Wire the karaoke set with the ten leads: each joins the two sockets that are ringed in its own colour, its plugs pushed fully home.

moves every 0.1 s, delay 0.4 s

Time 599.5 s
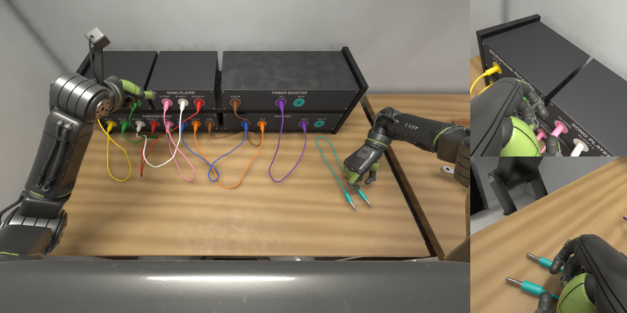C559 R604653315520585451407500462014t517526606i517568608m506544574r490540566l478539559e610572290 L442594358552566554581482444015t517474607i517432608m506456574r490460566l479461559e400605270 E500558

hold
R501501496
R503504492
R504508490499500500500
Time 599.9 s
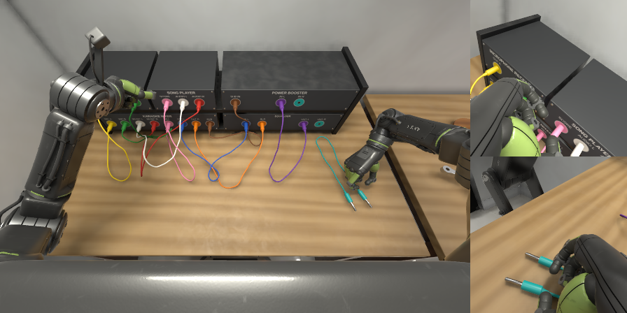C559 R604654315519585451407500464014t517526606i517568608m506544574r490540566l478539559e611572290 L442594358552566554581482444015t517474607i517432608m506456574r490460566l479461559e400605270 E500558

R505511490
R503512492500501500500
R501511496
R500508499
R499504499
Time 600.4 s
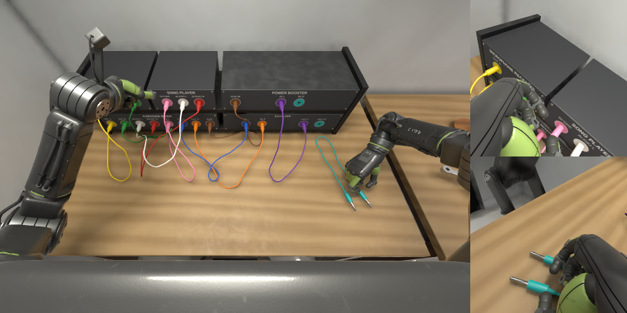C559 R605656313519585451407500464014t517526606i517568608m506544574r490540566l478539559e611573289 L442594358552566554581482444015t517474607i517432608m506456574r490460566l479461559e400605270 E500558

R499501499
Rm500500501
Rt500500501
hold
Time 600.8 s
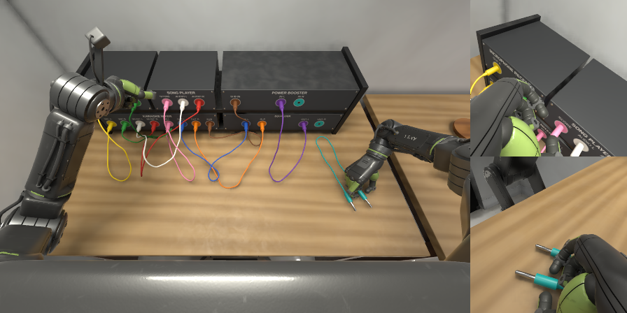C559 R606661311518585450406500465014t517526606i517568608m506544574r490540566l478539559e609577289 L442594358552566554581482444015t517474607i517432608m506456574r490460566l479461559e400605270 E500558

hold
R500501498
R500502498t499500500
hold
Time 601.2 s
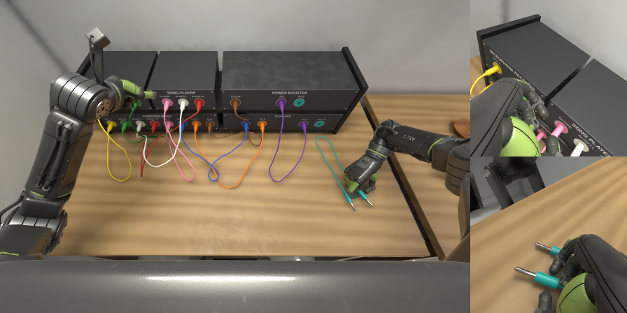C559 R606661311518585450406500465014t518526606i517567608m506543574r490540566l478539559e609577289 L442594358552566554581482444015t517474607i517432608m506456574r490460566l479461559e400605270 E500558

R500503498
Rm499500501
Rt498500501
hold
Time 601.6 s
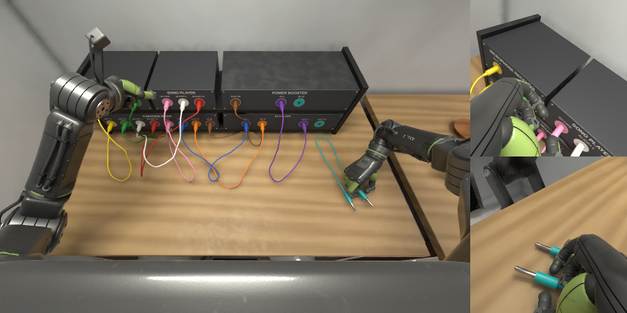C559 R606661311518585450406500465014t518526606i517567608m506543574r490540566l478539559e609577289 L442594358552566554581482444015t517474607i517432608m506456574r490460566l479461559e401605270 E500558

Rm500501501
Rt498505501i500496501
Rt499505500m501500500
Ri500495500
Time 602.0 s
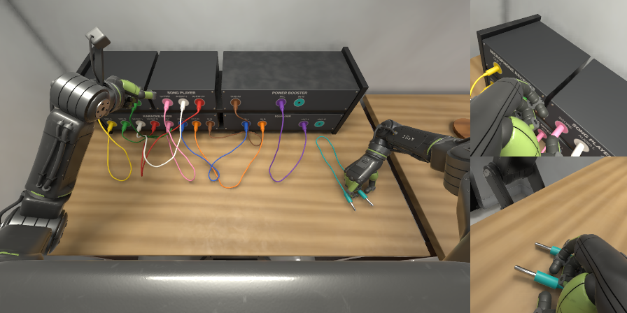C559 R606661311518585450406500465014t518526606i517567607m506543574r490540566l478539559e609578290 L442594358552566554581482444015t517474607i517432608m506456574r490460566l479461559e401605270 E500558

Ri500495500
Ri500495500
Rt499502500i500495500
R500503498t499497500i500495500
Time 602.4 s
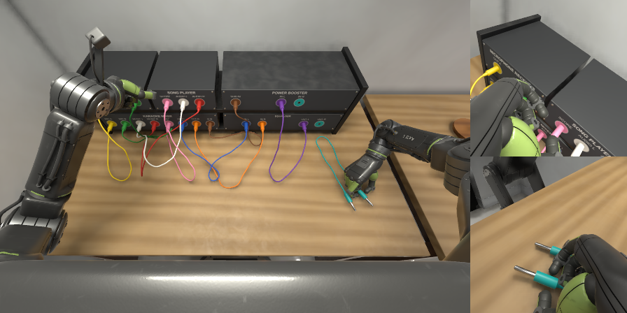C559 R606661311518585451406500465011t518528607i518566608m506544574r490540566l478539559e609577290 L442594359552566554581482444015t517474607i517432608m506456574r490460566l479461559e401605270 E500558

hold
Ri500496501
Ri500496501
Rt499498501i500496501
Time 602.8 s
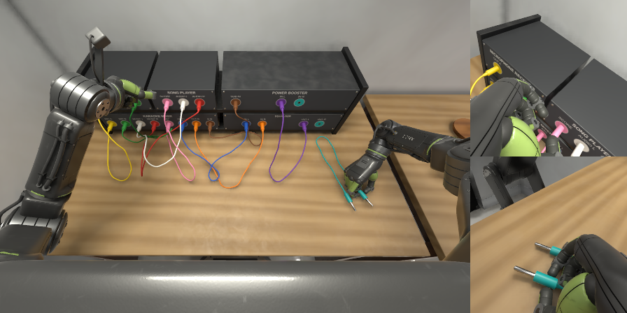C559 R606661311518585450406500465006t518531606i518561607m507543574r490540566l478539559e609578290 L442594359552566554581482444015t517474607i517432608m506456574r490460566l479461559e401605270 E500558

Ri500496500
Rt499499501i500499500
Rt499502500i500498499m500500499r500500499l501500499
Rt500503500i501497499m500500497r500500497l501500497
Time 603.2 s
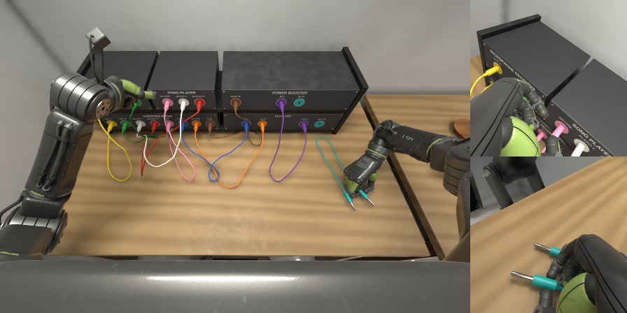C559 R606662311518585450406499465006t518529605i519557607m507543574r490540566l478539559e609578290 L442594359552566554581482444015t517474607i517432608m506456574r490460566l479461559e401605270 E500558

hold
Rt500503500m500500497r500500497
Rt499503499i500496498m500500497r500500497l500500498
hold
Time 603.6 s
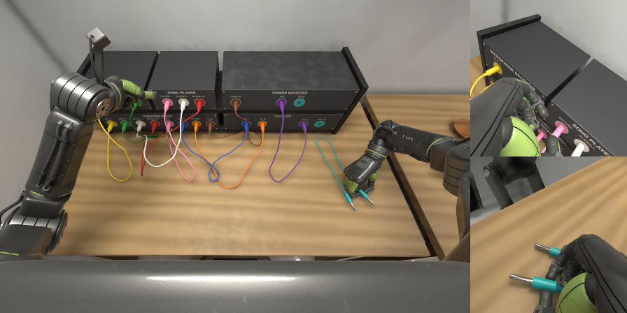C559 R606662311518585450406500465005t518529605i519555607m507543574r490540566l478539559e609578290 L442594359552566554581482444015t517474607i517432608m506456574r490460566l479461559e401605270 E500558

Rt499505498i501493497m500500497r500500497l500500498
R500500498t500515493i503484491r500501498l500501499
R500497499t502525484i506476481m500501498l500501499
R500492499500498500500t503529479i507472475m500500497r500501498l500501498
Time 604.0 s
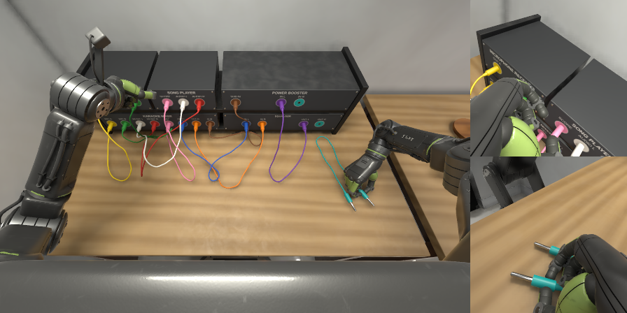C559 R606662311518585450406500465003t519532606i519555607m507543570r490540562l479539556e609578289 L442594358552566554581482444015t517474607i517432608m506456574r490460566l479461559e401605270 E500558

R498486500500495500500
R496483503501489499500t502525483i506474479m500500497r500501497l500501498
R494481506501481499500t502520487i506476483m500500497l500501498
R492480508501474499500t501516490i505479486r499501497l500501498
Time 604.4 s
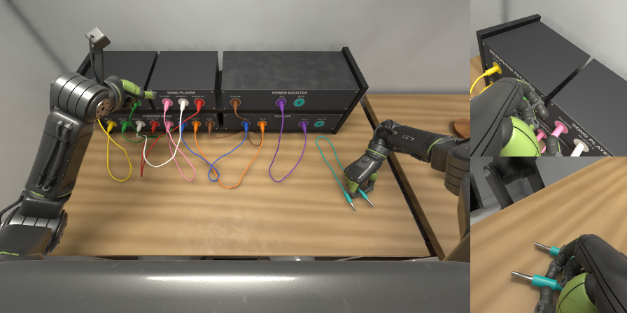C559 R606661311518585450406500465001t519533606i519555608m507544567r490541559l479540554e609577289 L442594358552566554581482444015t517474607i517432608m506456574r490460566l479461559e400605270 E500558

R491480508501470499500t501513492i504482489m500501498e494482512
R491481508501468499500i504482488r499501499e493480512
R491481509501468499500
R491481509502468499500
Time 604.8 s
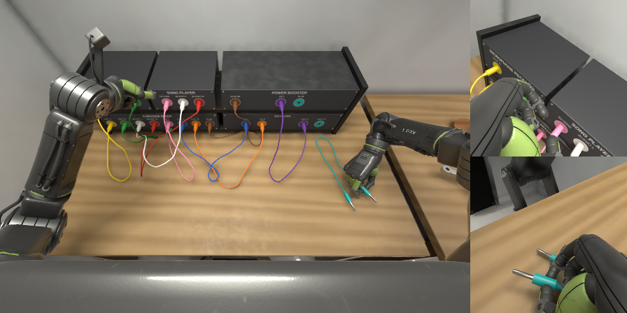C559 R605655313527585455414501449000t519535606i519556608m507544564r490542557l478541552e611572290 L442594358552566554581482444015t517474607i517432608m506456574r490460566l479461559e400605270 E500558

R492481509502468500500
R491484509501469500500
R489489511502469500500
R487494512502468500500
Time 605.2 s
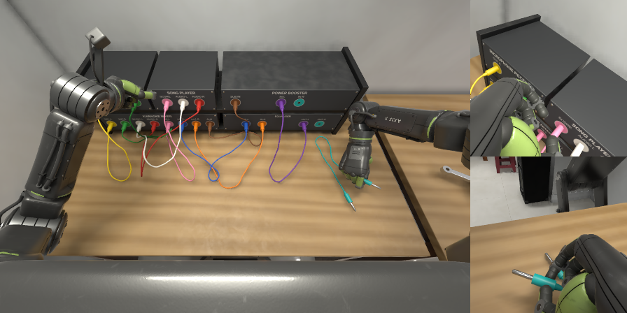C559 R602647318546585475447504415001t519534607i519555609m507545562r490542555l478542550e608564295 L442594358552566554581482444015t517474607i517432608m506456574r490460566l479461559e400605270 E500558

R485497514502468501500
R485499514502469501500
R485499514501469501500
R485499514501468501500
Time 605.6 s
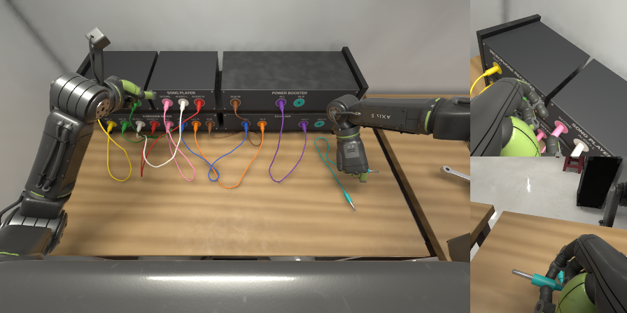C559 R598641324552586502493507401001t519534607i519555609m507545562r490543555l478542550e607558298 L442594358552566554581482444015t517474607i517432608m506456574r490460566l479461559e400605270 E500558

R486499514502468502500e494491505
R486500515502468502500
R487501515501468502500e503498498
R490504516501469502500e509506493
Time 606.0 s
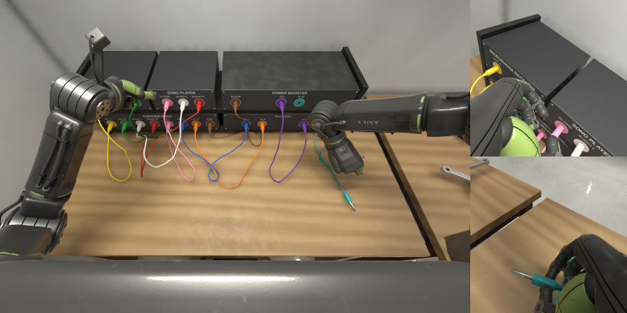C559 R592640331543586528540509409001t519534607i519555609m507545562r490543555l478542550e604555300 L442594358552566554581482444015t517474607i517432608m506456574r490460566l479461559e400605270 E500558

R493506516501469503500e514511488
R495508518500469503500t500516490i504481486m500500501l500500501e514507488
R497510518500470502500t500519488i505478484e512500490
R497510520501474502500t501522486i506476481
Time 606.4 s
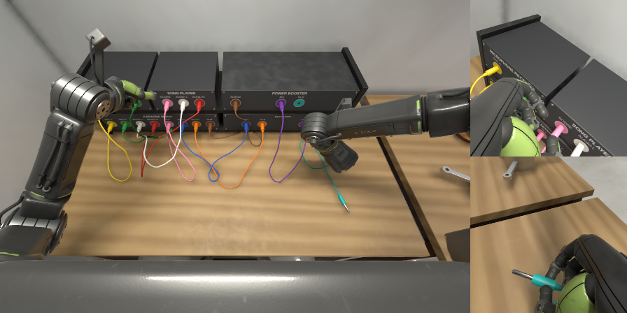C559 R585641338525586545574512434001t519534607i519555609m507545562r490543555l478542550e603553301 L442594358552566554581482444015t517474607i517432608m506456574r490460566l479461559e401605270 E500558

R498508520501481502500t502525483i506474478r500501500e505504495
R499506516500489501500t503527480i507472475e503509496
R500503511l501500500e500508499
R500501506t502524483i507474478
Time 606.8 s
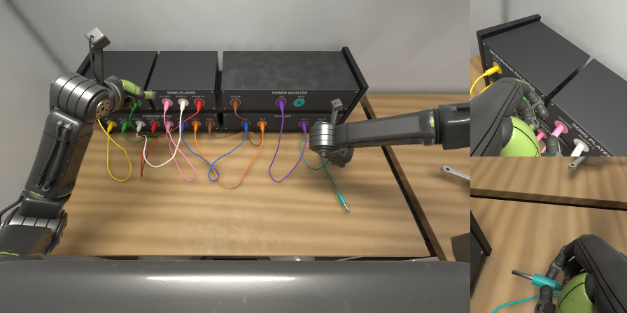C559 R580644347496586551597516481001t519534607i519555609m507545562r490543555l478542551e608555297 L442594358552566554581482444015t517474607i517432608m506456574r490460566l479461559e400605270 E500558

R500500501501500500500t501520487i506476482m500501498r500501499l500500499
Rt500516490i504480485
Rt500513492i504482488m500501499r500500499
Rl501500500
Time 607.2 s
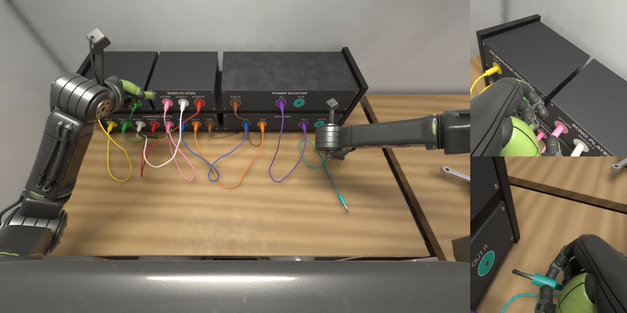C559 R579648355485586549599517500001t519534606i519555608m507545563r490543556l478542551e610558295 L442594358552566554581482444015t517474607i517432608m506456574r490460566l479461559e400605270 E500558

hold
R500498501499500500500
R499497503498500500500m500499501r500500501
R498496507498501500500
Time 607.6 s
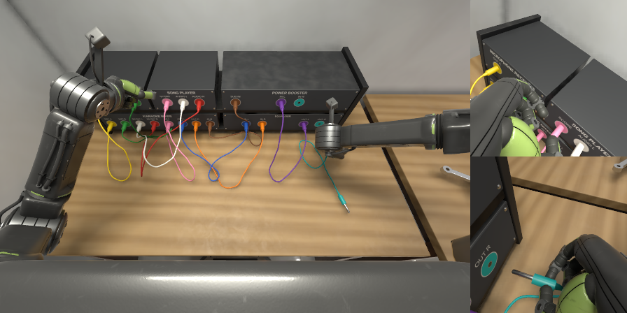C559 R579647355485585550599517500001t519534607i519555609m507546561r490544555l477542550e610558295 L442594358552566554581482444015t517474607i517432608m506456574r490460566l479461559e400605270 E500558

R498495511497501500500
R499495511497501500500
R500496507
R499497504
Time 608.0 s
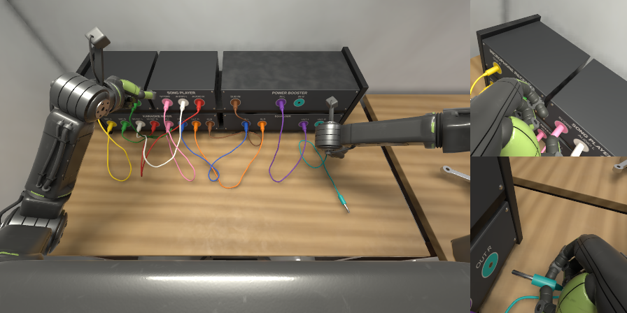C559 R579647356485586549599517500002t519534607i519555609m507546561r490544555l478542550e609557296 L442594358552566554581482444015t517474607i517432608m506456574r490460566l479461559e400605270 E500558

hold
hold
hold
R501499500
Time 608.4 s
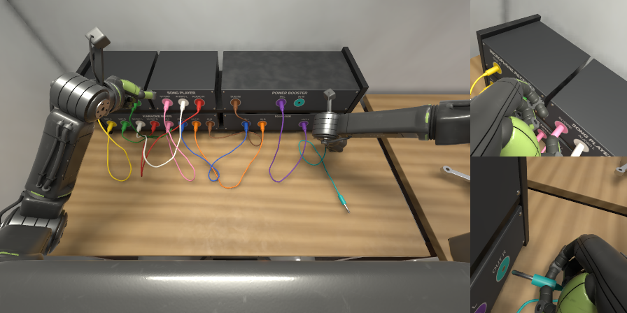C559 R579646360486588546599517498001t519534607i519555609m507545562r490544556l478542550e607557298 L442594358552566554581482444015t517474607i517432608m506456574r490460566l479461559e401605270 E500558

R501499502
R500500505
R500499507
R500499508500501500500
R500499509
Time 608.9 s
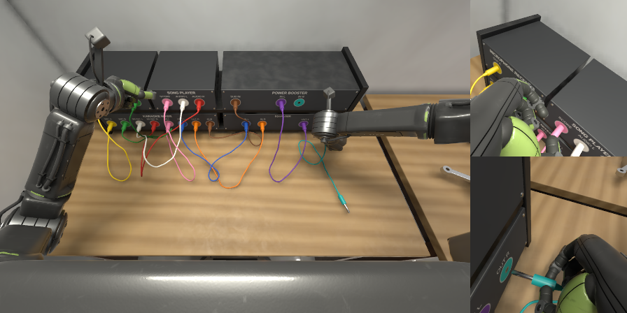C559 R579646361486588546599517498001t519534607i519555609m507545562r490544556l478542550e607557298 L442594358552566554581482444015t517474607i517432608m506456574r490460566l479461559e400605270 E500558

R499499509
R499498509
R499498511t502517490i505479485
R499499512t502520487i506477481
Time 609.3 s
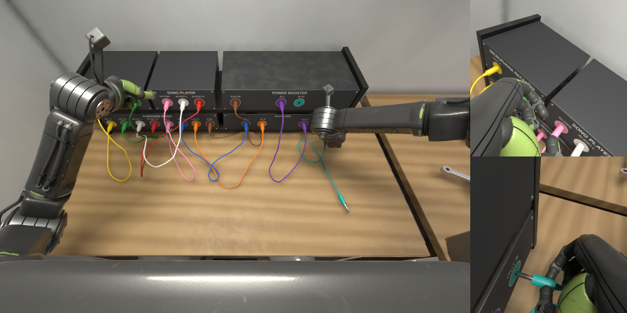C559 R579646365486588546598517497001t519534607i519555609m507545562r490544556l478542550e605557299 L442594358552566554581482444015t517474607i517432608m506456574r490460566l479461559e400605270 E500558

R499498510t503523485i506475479
R499497510t504526483i507473476
R499498509t505528480i508471473
Rt506529477
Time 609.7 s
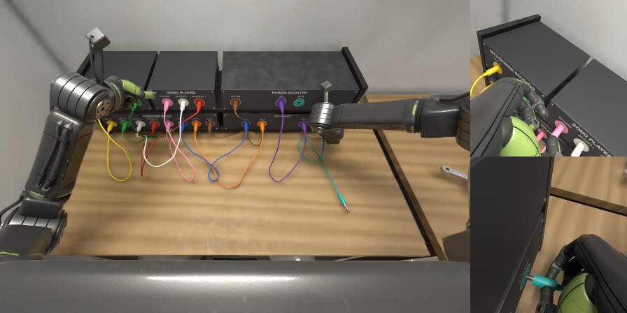C559 R579646368486588545598517497001t518534606i519555609m507545562r490544556l478542550e603558301 L442594358552566554581482444015t517474607i517432608m506456574r490460566l479461559e400605270 E500558

Ri508470473
Rt506528478
R500497508501499499500
R500497508501499495500
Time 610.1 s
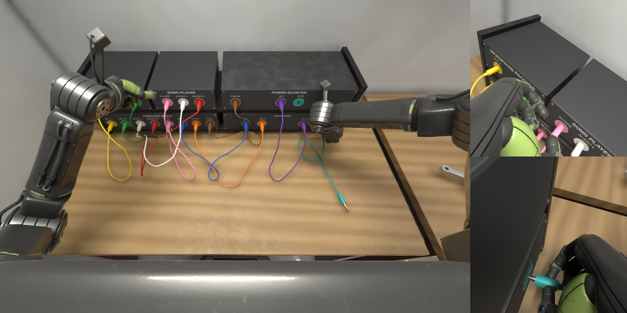C558 R579646370486588546598517497001t516535606i519556608m507545562r490544556l478542550e602558302 L442594359552566554581482444015t517474607i517432608m506456574r490460566l479461559e401605271 E500558

R499497509500500491500
R498498509500500488500
R498497508500499490500
R498497506500499503500
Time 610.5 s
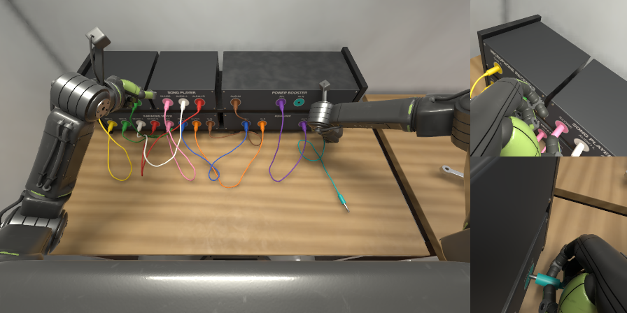C558 R578646370487588546599516497000t516536605i518557608m507545562r490544556l478542550e602558303 L442594359552566554581482444015t517474607i517432608m506456574r490460566l479461559e401605271 E500558

R499498505501500517500
R500498505501500523500
R500497505501499522500
R499497506501499510500
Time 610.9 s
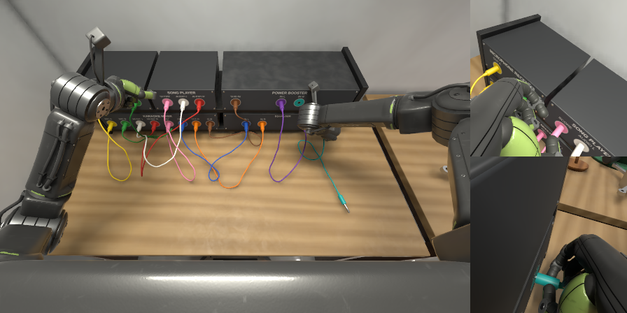C559 R578646371499589545600503497000t516537605i518558608m507545562r490544556l478542550e596559306 L442594359552566554581482444015t517474607i517432608m506456574r490460566l479461559e401605270 E500558

R499497506501500496500
R498497506500500489500
R498497506500499489500e484498512
R499497505501499493500
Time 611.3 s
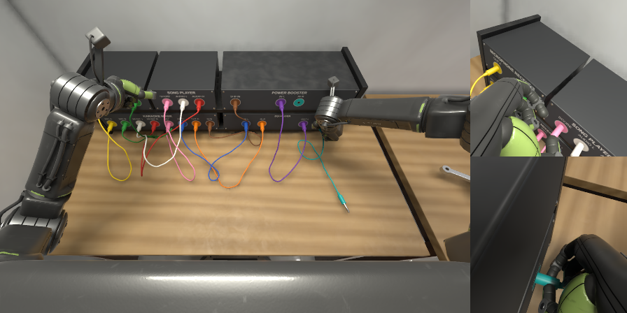C558 R577646372473585546595531497000t516537605i518557608m507545562r490544556l478542550e605558300 L442594359552566554581482444015t517474607i517432608m506456574r490460566l479461559e400605271 E500558

hold
hold
R500498502500500500500t504520486i506473481
R501499499t501508496i502489495
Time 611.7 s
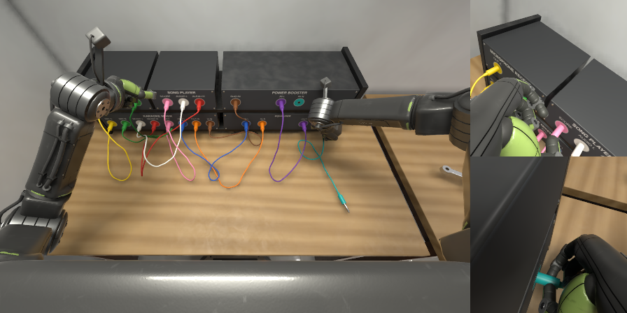C558 R578646372485588545598518497000t516537605i518558608m507545562r490544556l478542550e601558302 L442594359552566554581482444015t517474607i517432608m506456574r490460566l479461559e401605271 E500558

R501499498t500499500i500501500
Rt500497499i500503500
R499500499t499495501i499505500
R500500498t500489501i499510499m500499505r500498504l500498503
R500498497i499509499m500498507r500499503l500499503
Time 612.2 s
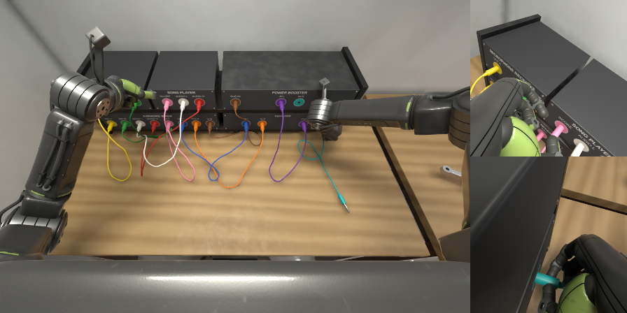C559 R578646371486588546598518497000t517536605i518558608m507545562r490544556l478542550e601558302 L442594359552566554581482444015t517474607i517432608m506456574r490460566l479461559e401605270 E500558

R501495496500501500500t501495500i500505499m500498508r500498506l501498506
R501490492t501500500m500500506r500499503l501499503
R502486488500502500500i500499500m499501505r500497504l501498504
R502485484500508499500r500498503l501499503
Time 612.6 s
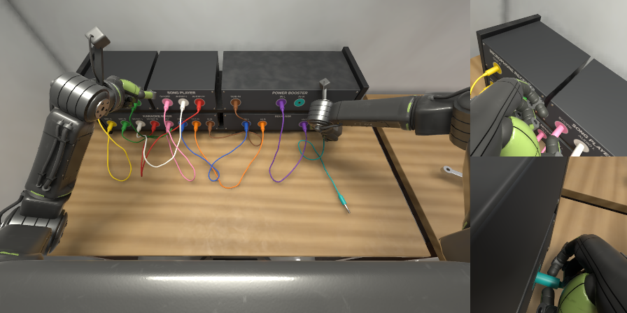C559 R578646371486588546598517497006t516532605i518562608m507545562r490543556l478542550e601558302 L442594358552566554581482444015t517474607i517432608m506456574r490460566l479461559e401605270 E500558

R501488479500515499500r500499503
R499493476500522498500i500499500m500500501
R499497474500528498500r500500502l500500501
R498499473500531498500r500501502
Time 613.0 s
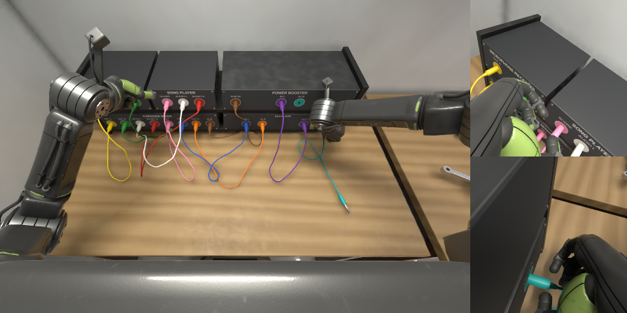C559 R579643368487588546598517495015t517526606i517569607m507543572r490541562l479539556e604556300 L442594358552566554581482444015t517474607i517432608m506456574r490460566l479461559e400605270 E500558

R499499472500532497500
R499499472500532497500
R499499472499532497500
R499499473499532498500e492507504
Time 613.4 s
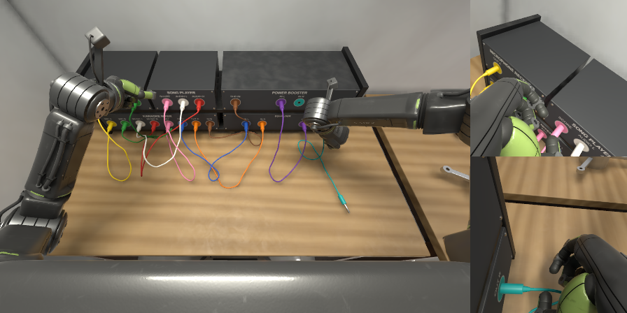C559 R579640358503588548592516465014t517526606i517568607m506544574r490540565l479539559e602556301 L442594358552566554581482444015t517474607i517432608m506456574r490460566l479461559e400605270 E500558

R499499474499532498500e495505502
R499499474499531498500e496501502
R499500473499531498500e498502501
R500500473499532498500e503502498
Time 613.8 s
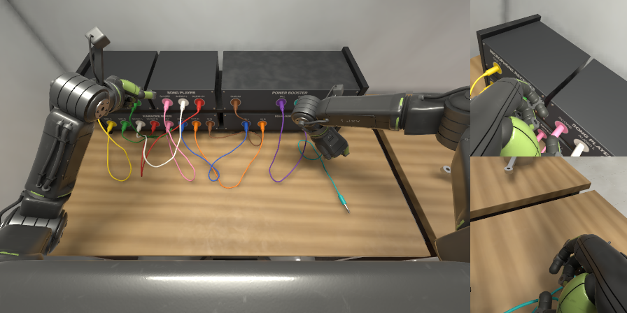C559 R580640346529587539565512425014t517526606i517568607m506544574r490540566l479539559e598561303 L442594358552566554581482444015t517474607i517432608m506456574r490460566l479461559e401605270 E500558

R500500473498532499500e506499497
R500499474498532499500e509500494
R501499474498532499500e513502491
R503499475498532500500
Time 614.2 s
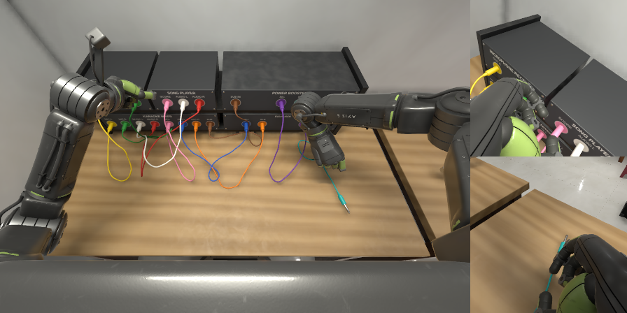C559 R580640334546587520524509403014t517526606i517568607m506544574r490540566l479539559e597562304 L442594358552566554581482444015t517474607i517432608m506456574r490460566l479461559e401605270 E500558

R506500479498532500500
R510502485498532500500
R513506491498531500500
R512512495498531501500
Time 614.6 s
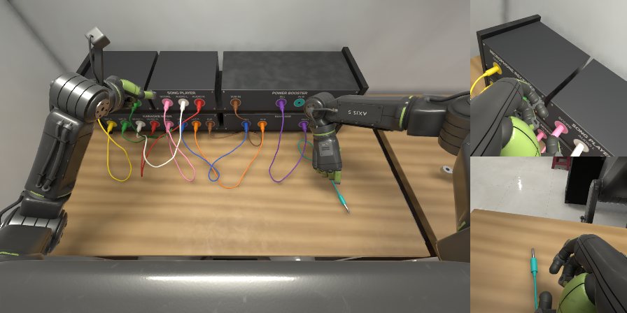C559 R580640323550586496481507402014t517526606i517568607m506544574r490540566l479539559e601562301 L442594358552566554581482444015t517474607i517432608m506456574r490460566l479461559e401605270 E500558

R509519496499531501500
R506522496499530501500
R505521496499528501500
R503516497499521501500
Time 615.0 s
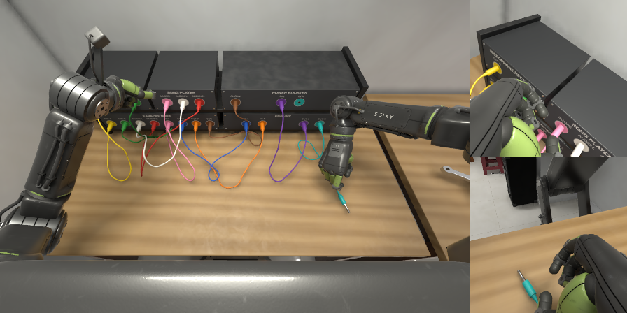C559 R584641314540585467433503426014t517526606i517568607m506544574r490540566l479539559e610564294 L442594358552566554581482444015t517474607i517432608m506456574r490460566l479461559e400605270 E500558

R501510497500513500500
R500504498500506500500
hold
hold
